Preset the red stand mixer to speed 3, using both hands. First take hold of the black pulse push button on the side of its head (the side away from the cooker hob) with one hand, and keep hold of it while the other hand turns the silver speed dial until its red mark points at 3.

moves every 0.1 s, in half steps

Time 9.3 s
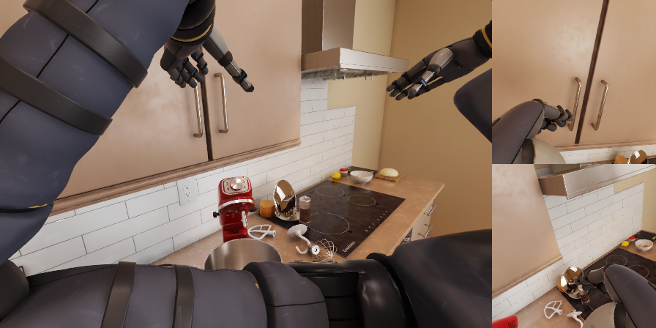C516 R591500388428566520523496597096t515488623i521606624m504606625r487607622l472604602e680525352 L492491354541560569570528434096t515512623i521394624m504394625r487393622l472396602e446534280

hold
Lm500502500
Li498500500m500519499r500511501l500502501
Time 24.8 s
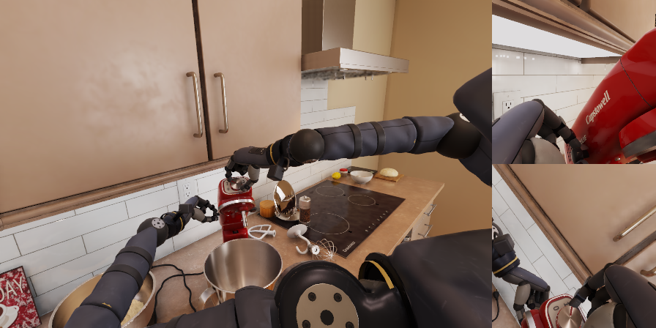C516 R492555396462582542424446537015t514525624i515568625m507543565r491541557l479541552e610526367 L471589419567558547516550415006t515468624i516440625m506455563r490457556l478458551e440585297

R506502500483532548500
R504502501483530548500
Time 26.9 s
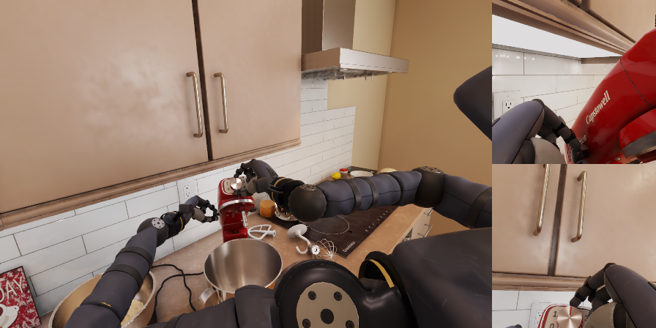C516 R493555395431549553503429570021t514522624i515571626m507545563r490543556l478541551e603556374 L471589419567558547516550415006t515468624i516440625m506455563r490457556l478458551e440585297

Rm500499502r500499501l500499501
Ri500503500m500499505r500499502l500499504
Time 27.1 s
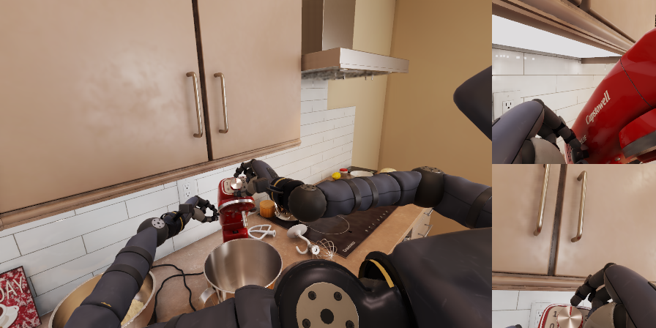C516 R493555395431549553503429570024t514520624i515573625m507545564r490542556l478541552e603556374 L471589419567558547516550415006t515468624i516440625m506455563r490457556l478458551e440585297

Rt501499500m500500506r500498506l500499503
Rt501499500m500500506r500499504l501499506
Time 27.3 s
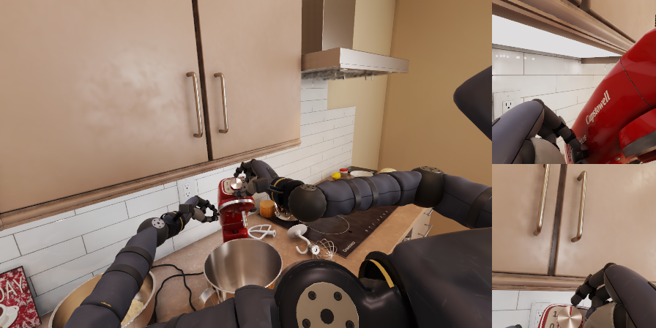C516 R493555395431549553503429570025t514520624i515575626m507545568r490541560l478540555e603556374 L471589419567558547516550415006t515468624i516440625m506455563r490457556l478458551e440585297

Rm500500506r500499507
Rm500499505l501499504
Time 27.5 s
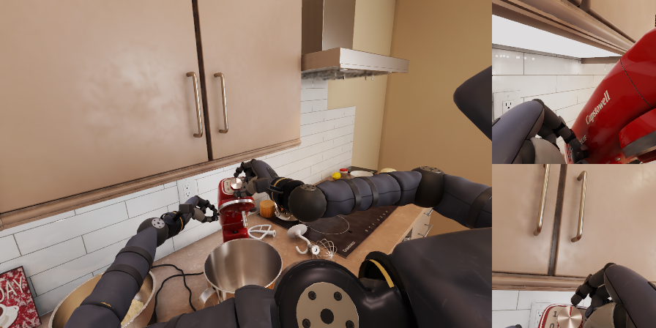C516 R493555395431549553503429570025t515519624i515575626m507544572r490541564l479539558e603556374 L471589419567558547516550415006t515468624i516440625m506455563r490457556l478458551e440585297

Rr500499503
Rr500500501l500500501
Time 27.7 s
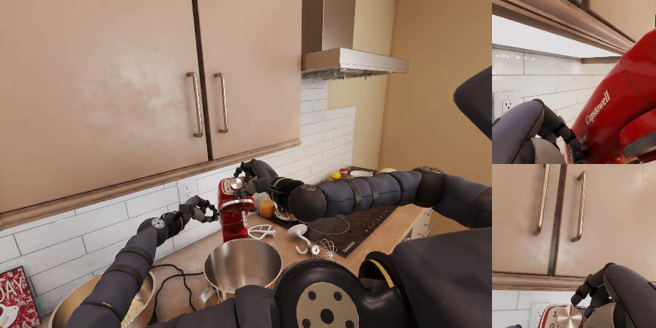C516 R493555395431549553503429570025t515519624i515575626m507543574r490540565l479539559e603556374 L471589419567558547516550415006t515468624i516440625m506455563r490457556l478458551e440585297

R500498500501498496500 Lt501488497
R502498501503490484500
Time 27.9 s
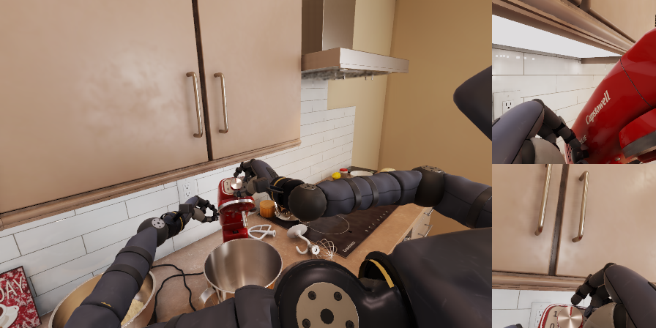C516 R493555395431551552500428570025t515519624i515575626m507543574r490540566l479539560e603555374 L471589419567558547516550415006t515468624i516440625m506455563r490457556l478458551e440585297

R500496503506480468500e529458503
R500496503508470454500
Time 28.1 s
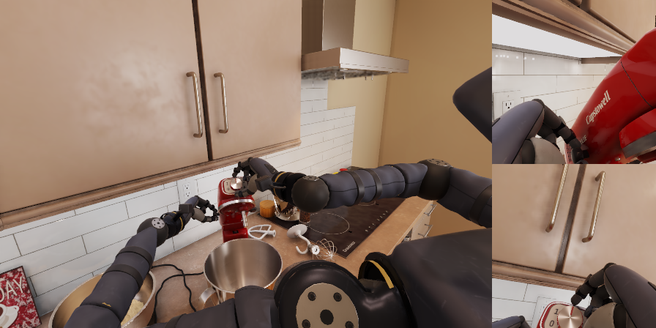C516 R493555396434559548484428567025t515519624i515575626m507543574r490540566l479539560e606551375 L471589419567558547516550415006t515469624i516440625m506455563r490457556l478458551e440585297

R499494502510464445500
R497492500511462444500e527420486
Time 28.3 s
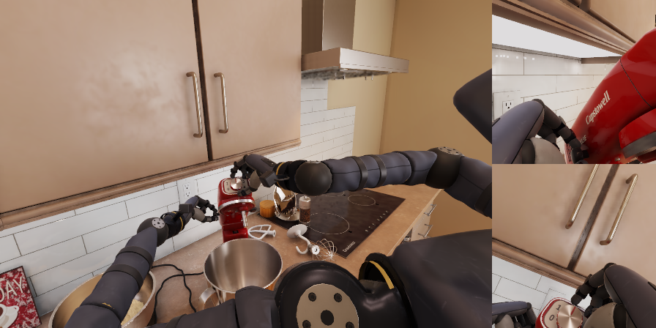C516 R493555396442570542461431561025t515519624i515575626m507543574r490540566l479539560e610545374 L471589419567558547516550415006t515469624i516440625m506455563r490457556l478458551e440585297

R497494500514462444500e517414477
R497494500515462445500
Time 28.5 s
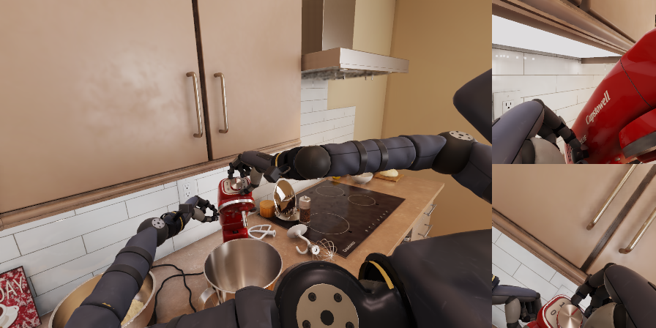C516 R493555396452579539439438550025t515519624i515575626m507543574r490540566l479539560e612535372 L471589419567558547516550415006t515468624i516440625m506455563r490457556l478458551e440585297

R496494499517460446500
R496494499517462449500
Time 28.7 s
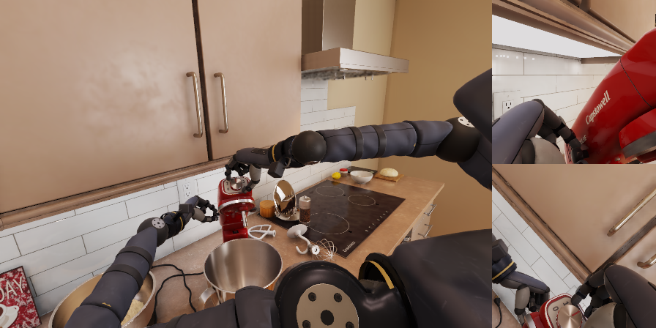C516 R492555396463585538422449536025t515519624i515575626m507543574r490540566l479539560e611528368 L471589419567558547516550415006t515468624i516440625m506455563r490457556l478458551e440585297

R496496499518464455500
R497498497514470465500
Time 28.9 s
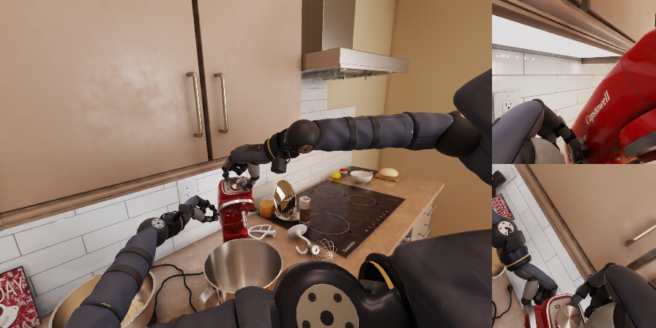C516 R492554396471587539411461523025t515519624i515575626m507543574r490540566l479539560e609524366 L471589419567558547516550415006t515468624i516440625m506455563r490457556l478458551e440585297

R500500497509478477500
R501500498505490488500
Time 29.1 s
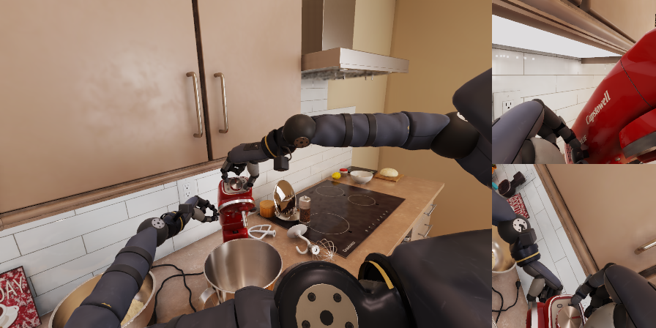C516 R492554396475588540407466516025t515519624i515575626m507543574r490540566l479539560e607524365 L471589419567558547516550415006t515468624i516440625m506455563r490457556l478458551e440585297

hold
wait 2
Rt500505501i500493500
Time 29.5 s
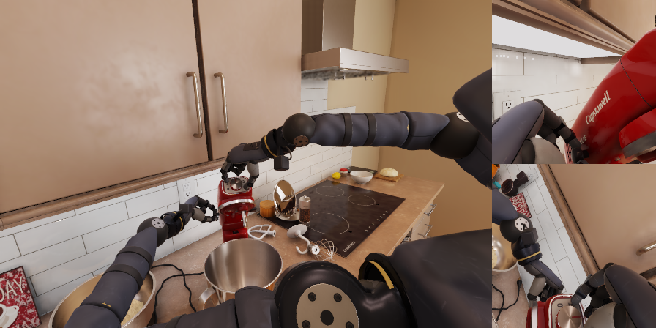C516 R492554395475588540407467516025t515519624i515575626m507543574r490540566l479539560e606524365 L471589419567558547516550415006t515468624i516440625m506455563r490457556l478458551e440585297

hold
Rt501505499i501494499l500500499
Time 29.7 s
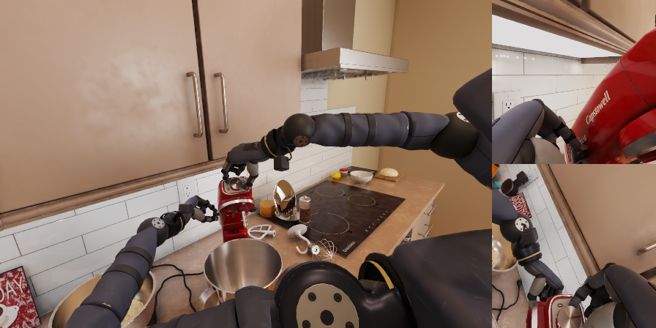C516 R492554395475588540407467516019t515523625i515570626m507543574r490540566l479539560e606524365 L471589419567558547516550415006t515468624i516440625m506455563r490457556l478458551e440585297

Rt500504500i500498500l501500500
Rt500502500i500498500
Rt500506499i500493499m500500499l500500499
Rt500510498i501489498m500500497r500500497l500500497
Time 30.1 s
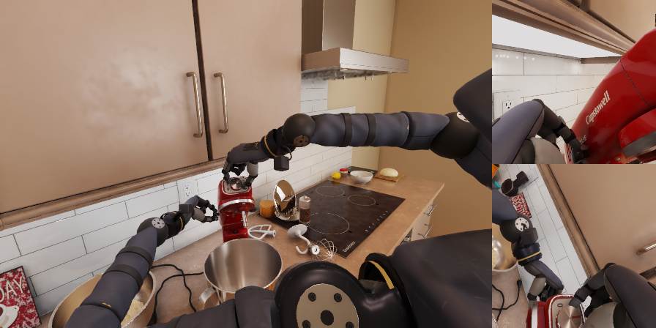C516 R492554395475588540407467516016t515525625i515569626m507543573r490540565l479539559e606524365 L471589419567558547516550415006t515468624i516440625m506455563r490457556l478458551e440585297

Rt501512497i502487497
Rm500500497r500500497l501500497
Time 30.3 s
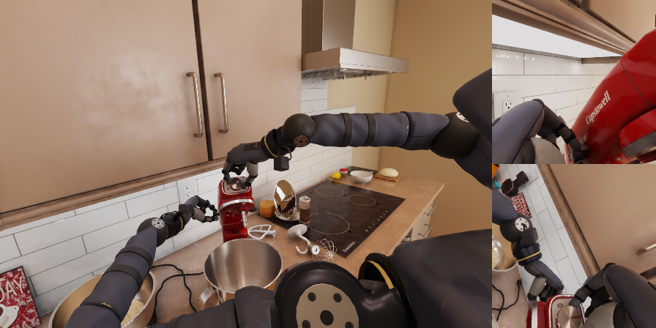C516 R492554395475588540407467516016t515525624i515568626m507544571r490540563l479539557e606524365 L471589419567558547516550415006t515468624i516440625m506455563r490457556l478458551e440585297

Rt501512497i502487497m500500497r500500497
Rm500500497l501501498
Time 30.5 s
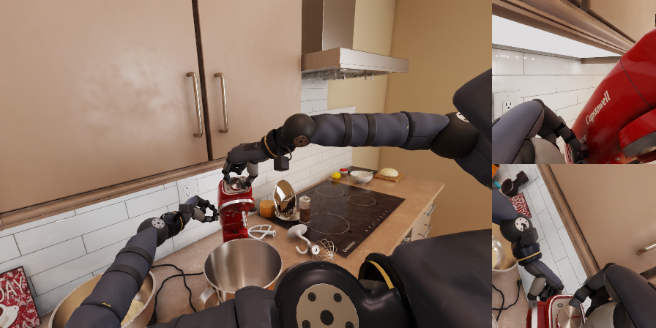C516 R492554396475588540407467516015t515525624i515568626m507544569r490540561l479539555e606524365 L471589419567558547516550415006t515468624i516440625m506455563r490457556l478458551e440585297

Rm500500497r500500497l500500498
R502500501499502502500
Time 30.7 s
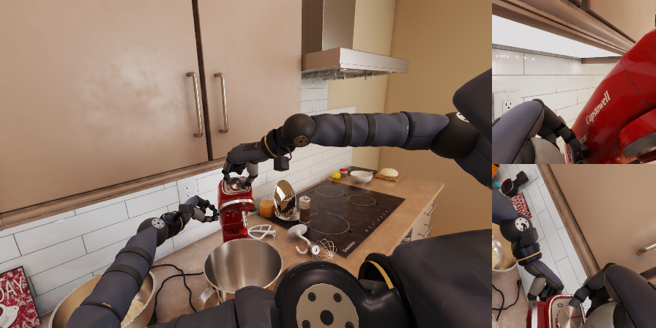C516 R492554396475588540407467516016t515525624i515568626m507544567r491540560l479540554e606524365 L471589419567558547516550415006t515468624i516440625m506455563r490457556l478458551e440585297

R502500501495510512500m500500497r500501497l500500498
R504500501491520523500
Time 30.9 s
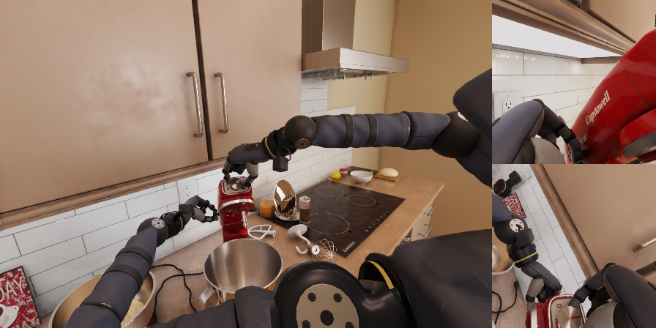C516 R492554396472588539410462521016t515525624i515568626m507544566r491541558l479540553e607524365 L471589419567558547516550415006t515468624i516440625m506455563r490457556l478458551e440585297

R506500502487528534500m500500497l500501498
R507502501485532540500m500501498r499501498
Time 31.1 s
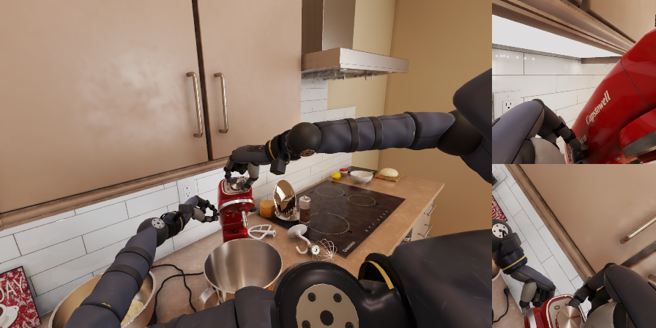C516 R492554396465585538419452533016t515525624i516568626m507544564r491541557l479540552e609523366 L471589419567558547516550415006t515468624i516440625m506455563r490457556l478458551e440585297

R507504501483532541500
R506504500485532542500
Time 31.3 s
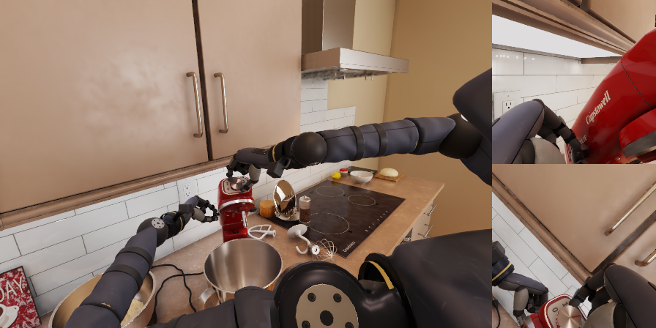C516 R493554396457582538431443545016t515525624i515568626m507544563r490542556l478540551e611525367 L471589419567558547516550415006t515468624i516440625m506455563r490457556l478458551e440585297

R506504500486532544500t502512498r500502499l500501499
R506504500486532544500e495554522
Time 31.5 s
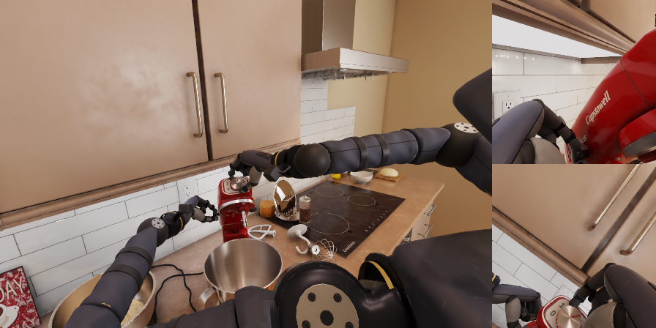C516 R493555396448576540447435555016t515525624i515568626m507545563r490543556l478541551e612531370 L471589419567558547516550415006t515468624i516440625m506455563r490457556l478458551e440585297

R504504498488532545500
R504504498488532545500
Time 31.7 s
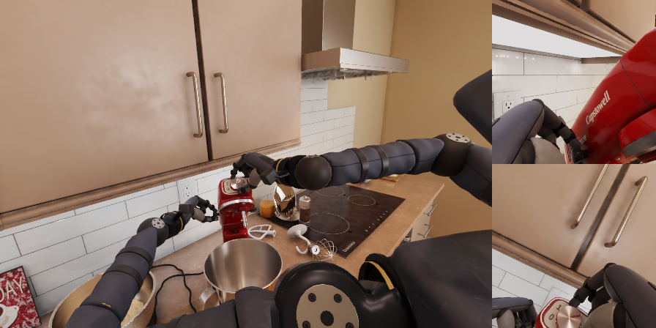C516 R493555396441569543465431563016t515525625i515568626m507545563r490543556l478541550e611537372 L471589419567558547516550415006t515468624i516440625m506455563r490457556l478458551e440585297

R503504497489530543500e474554509
R503504497492528540500
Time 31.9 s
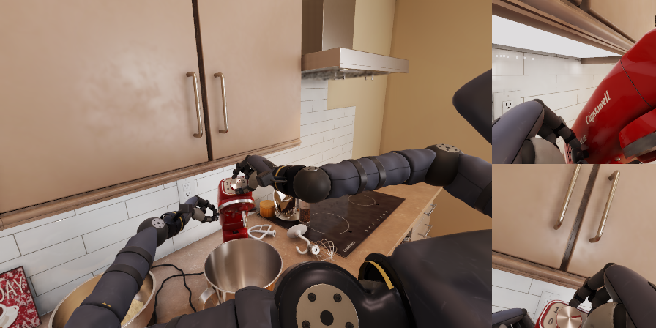C516 R493555395436561547483429568016t516525625i515568626m507545563r490543555l478541550e608543373 L471589419567558547516550415006t515468624i516440625m506455563r490457556l478458551e440585297

R503504497496522533500
R501502498496514523500
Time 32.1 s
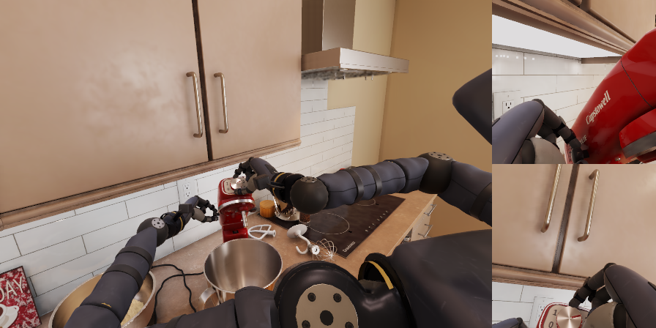C516 R493555395433554551496429570016t515525625i515568626m507545563r490543555l478541550e605547373 L471589419567558547516550415006t515468624i516440625m506455563r490457556l478458551e440585297

hold
R501500498
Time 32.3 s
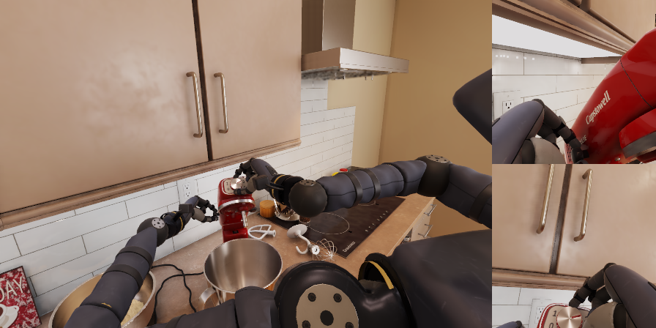C516 R493555395432553551499430571016t515525625i515568626m507545563r490543555l478541550e604549373 L471589419567558547516550415006t515468624i516440625m506455563r490457556l478458551e440585297

hold
hold
R500500500501496496500e506488500
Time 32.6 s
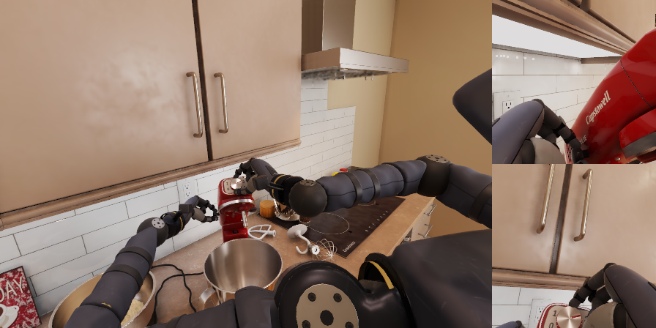C516 R493555395432553551498429571016t515525625i515568626m507545563r490543555l478541550e604549373 L471589419567558547516550415006t515468624i516440625m506455563r490457556l478458551e440585297

R502498501502490488500
R502498501503488487500
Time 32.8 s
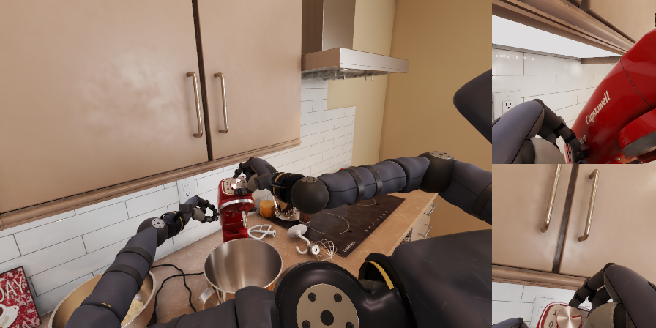C516 R493555395433556549492429570016t516525625i515568626m507545563r490543555l478541550e606547373 L471589419567558547516550415006t515468624i516440625m506455563r490457556l478458551e440585297

R502498501502488488500
hold
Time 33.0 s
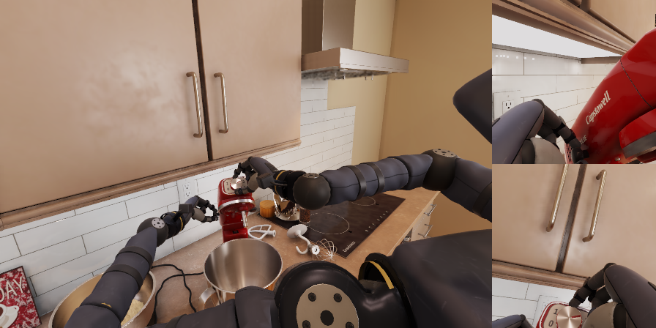C516 R493555396433558547487429569016t516525625i515568626m507545563r490543555l478541550e607545374 L471589419567558547516550415006t515468624i516440625m506455563r490457556l478458551e440585297

hold
hold
Rt501506499i501494499 Lt501494498i501507498
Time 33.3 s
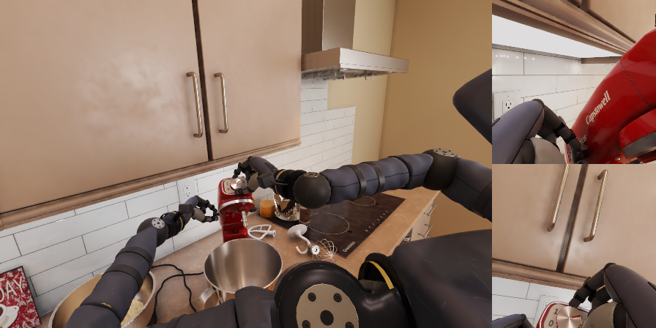C516 R493555395433558547486429569016t516525625i515568626m507545563r490543555l478541550e608545374 L471589419567558547516550415006t515468624i516440625m506455563r490457556l478458551e440585297

Rt500501500i500500501 Lt500501500i500501500
Rt500499500i500502500 Lt500501500i500498500
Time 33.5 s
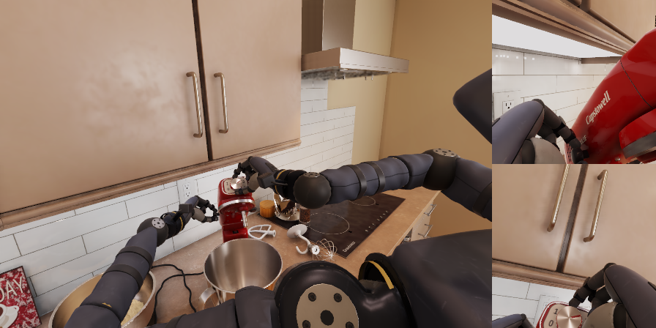C516 R493555395433558546486429569018t516524625i515569626m507545563r490543555l478541550e608545374 L471589419567558547516550415009t515470625i515438626m506455563r490457556l478458551e440585297

R500500500t500497500i500502500 Lt500502500i500497500
Rt500496500i500503499 Lt500503500i500496500
Rt500493499i500507499m500499503r500499502l500499501 Lt500507500i499492500m500500502r500501502l500501501
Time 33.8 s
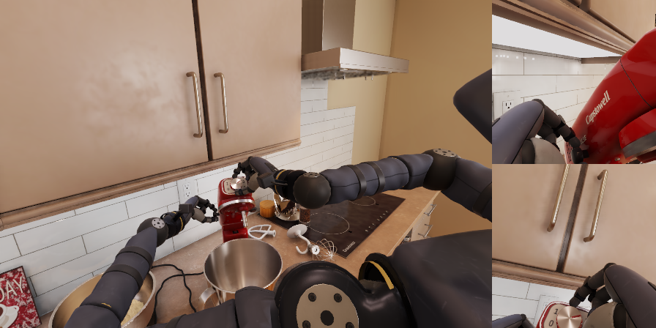C516 R493555395433558547486429569021t516522625i515571626m507545563r490543555l478541550e608545374 L471589419567558547516550415011t515471624i516436626m506455563r490457556l478458551e440585297

Ri500507500m500500506r500496504l500499503 Lt500515500i499485500m500502506r500503503l500501504
Rt500496500i500505500m500499507r500499505l501498506 Li500487500m500501504r500501505l500501503
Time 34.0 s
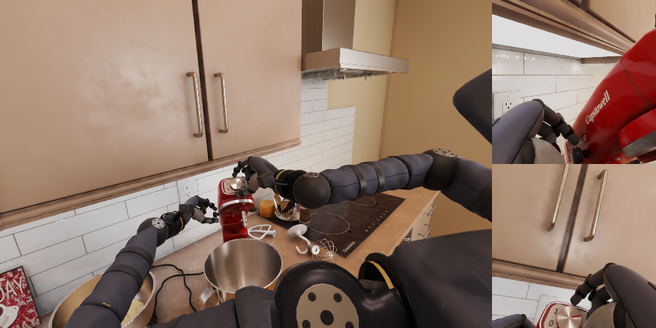C516 R493555396433558546486429569027t515517624i515576625m507544566r490542558l478541552e608545374 L471589419567558547516550415021t515478625i515429626m506455566r490458558l478459553e440585297

Rm499500506r500499503l500500504 Lt500508500m500501507r500501503l501501505
Rm499500505r500501504l500500502 Lm500500506r500500502l500500503
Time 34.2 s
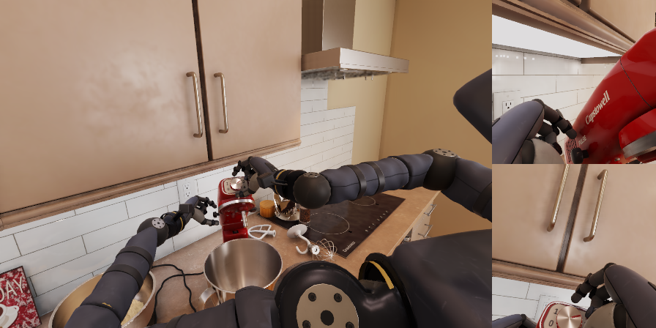C516 R493555396433558546487429569029t515516624i515577626m507544570r490541560l478540555e608545374 L471589419567558547516550415031t515485625i515422626m506456568r490459560l478460554e440585297

Rr500500503l500500502 Lr500500502l500500503
Rt500501500m500500502r500501503 Lr500500502
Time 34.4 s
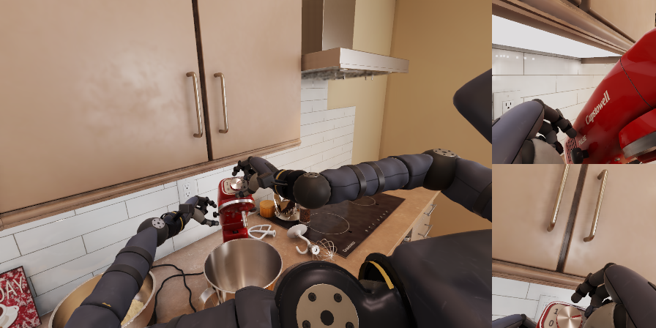C516 R493555396433558546486429569030t515516625i515578626m506544573r490541563l478540556e608545374 L471589419567558547516550415032t515486625i515421626m506456573r490459561l478460557e440585297

Rr500500502 Lm500500501r500500502
Rl501500502 Lr500500502l501500501
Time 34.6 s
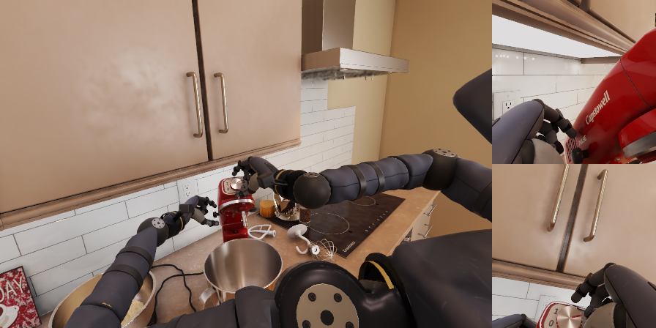C516 R493555395433558546486429569029t515516625i515578626m506544574r490541564l478540558e608545374 L471589419567558547516550415032t515486625i515421626m506456574r490459563l478460558e440585297

Ri500499500r500499501 Lr500500502
Rr500499501 Lr500500502
R503496497r500499501l500499501 L497500497l500501501
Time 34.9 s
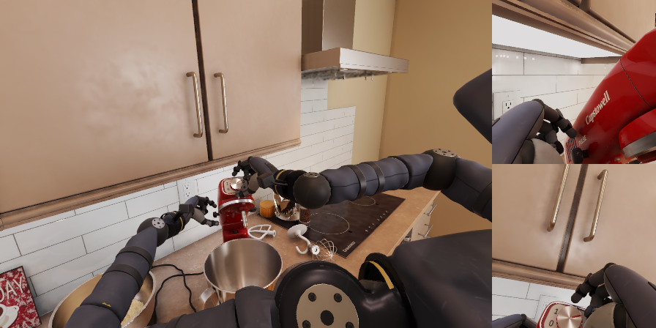C516 R493555395433558546486429569029t515516625i515577626m506544574r490541565l479540559e608545374 L471589419567558547516550415032t515486625i515421626m506456574r490459565l479460559e440585297

R508490491 L488500495r500501501
R514482483e508476497 L476498488
